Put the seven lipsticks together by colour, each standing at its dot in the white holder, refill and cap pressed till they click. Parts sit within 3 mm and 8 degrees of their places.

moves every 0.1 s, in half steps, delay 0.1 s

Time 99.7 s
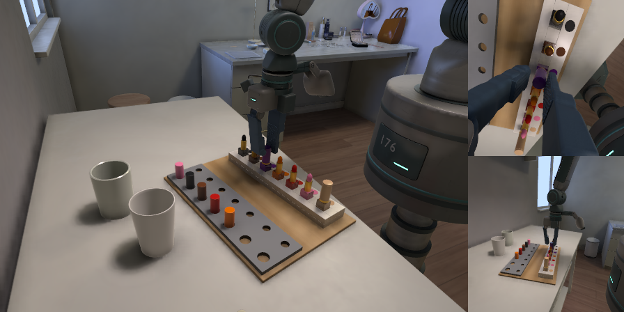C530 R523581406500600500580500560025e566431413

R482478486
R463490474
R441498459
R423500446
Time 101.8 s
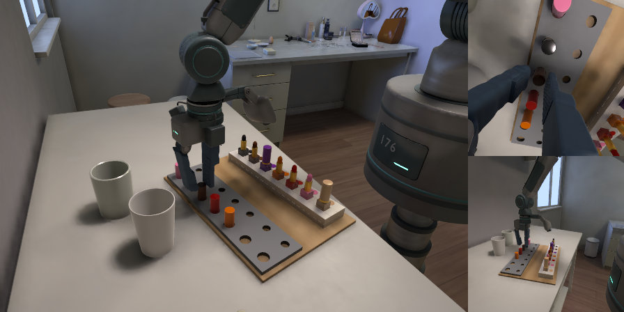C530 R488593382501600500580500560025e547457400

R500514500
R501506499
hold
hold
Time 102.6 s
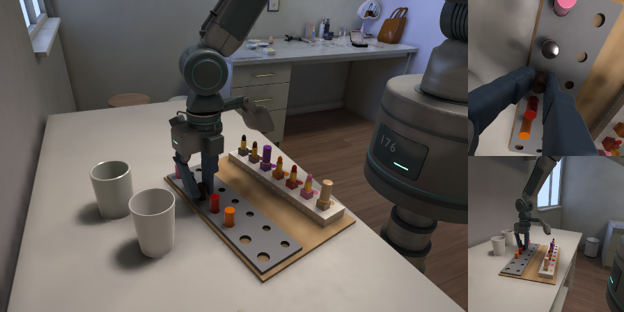C530 R487596382501600500580500560018e546459399

hold
hold
R503484500
R504470502
R510460508
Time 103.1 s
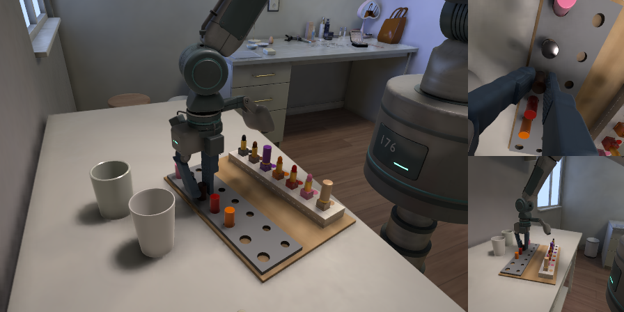C530 R487595382501600500580500560018e547457400

R518458519
R535458538
R549460553
R559462565
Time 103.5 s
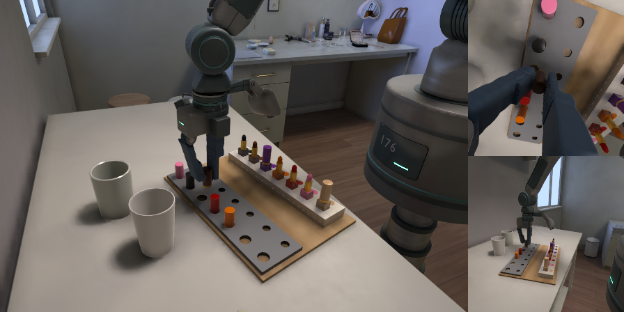C530 R492586388500600499580500560018e553447404

R565462571
R568462571
R566462569
R561466566
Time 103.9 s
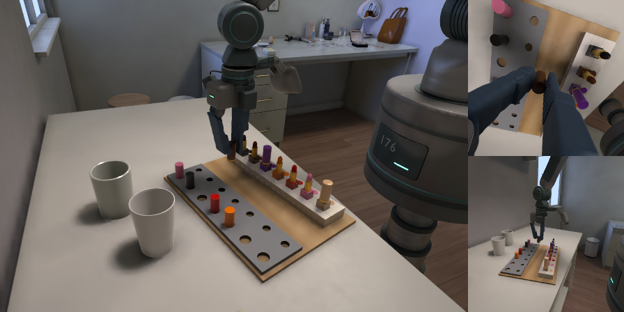C530 R506579403500600499580501560018e562435413

R555474561
R540490544
R527502527
R514504512
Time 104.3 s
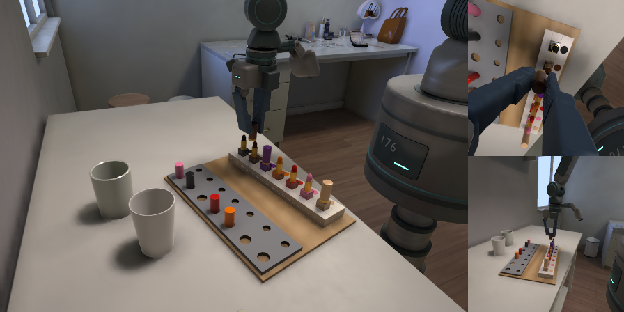C530 R516575414500600499580500559018e567430419

hold
R501498499
hold
hold
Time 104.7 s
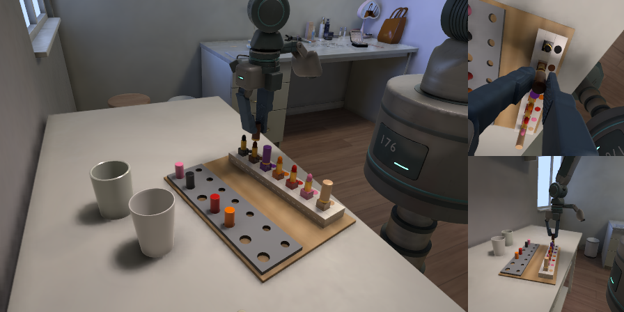C530 R517576415501600500580500559018e567430419

R503506500
R501516501
R500520500
R501520499
R504520499
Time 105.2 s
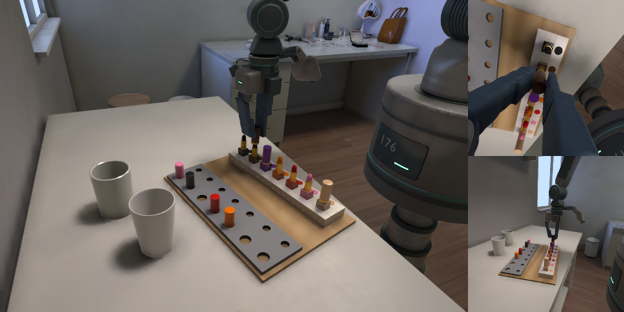C530 R516579415501600500580500559018e564433419

R503522500
R503524500
R501524499
R501522499
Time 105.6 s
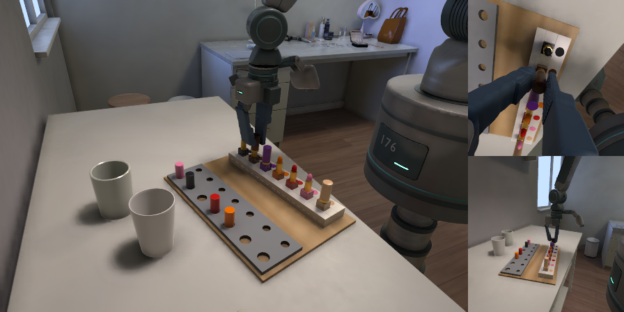C530 R516585415501600500580500559018e560436419

R503522500
R503524500
R503530500
R503536500
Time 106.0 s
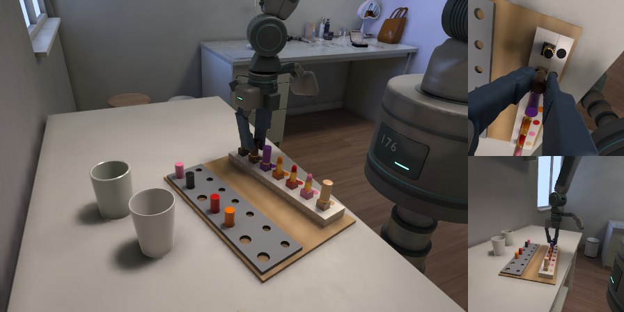C530 R516587415500600499580501560017e559438419

R503538500
R503540500
R503536500
R503514500
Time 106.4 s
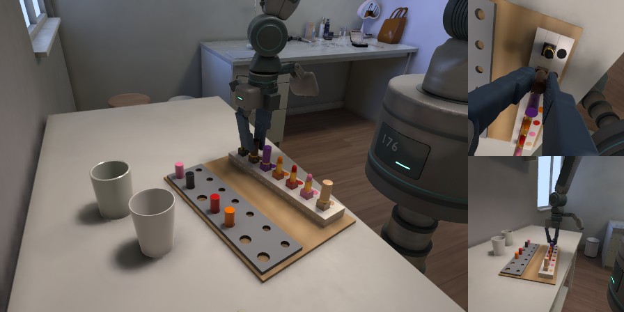C530 R516587415499600499580501560017e559438419

R504494502
R504486502
R506486500
R506488500
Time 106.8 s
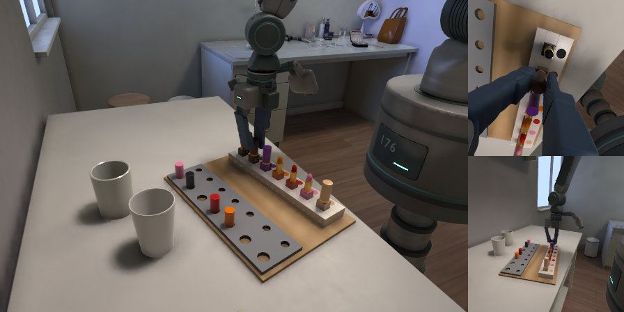C530 R516585415501600500580500560017e560437419

R503494500
hold
hold
hold
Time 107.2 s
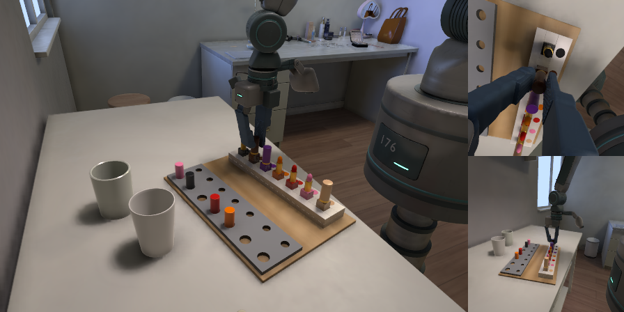C530 R516585415501600500580500560017e560436419

R501502499
R501508499
R501508499
R503504500500500500510
R503500500500500500507
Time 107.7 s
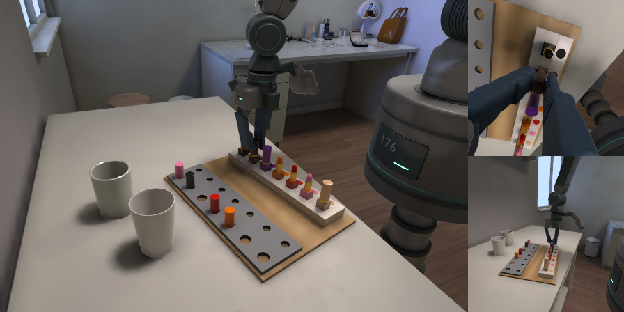C530 R516587415501600500580500559017e559437418

hold
hold
hold
hold
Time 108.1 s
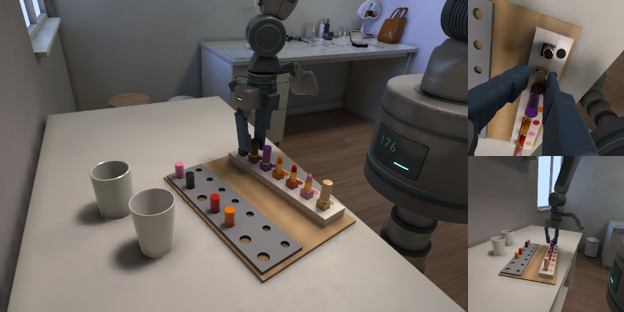C530 R516587415501600500580500559025e559438418

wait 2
R503476500
R504456502
R504452502
R500462497
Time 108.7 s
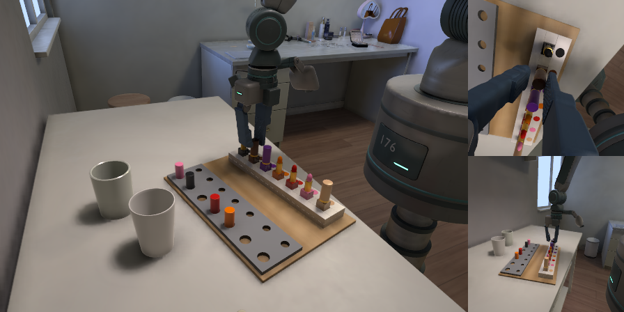C530 R517581415501600500580500559025e564433419

R482478486
R460490474
R438500459
R423500448
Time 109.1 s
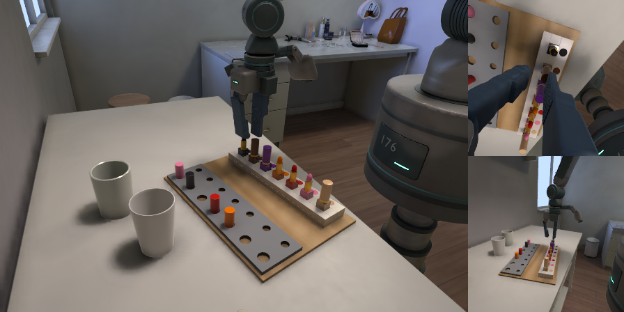C530 R511577412501600500580499560025e562435416

R415508442
R412518442
R413534444
R420544448
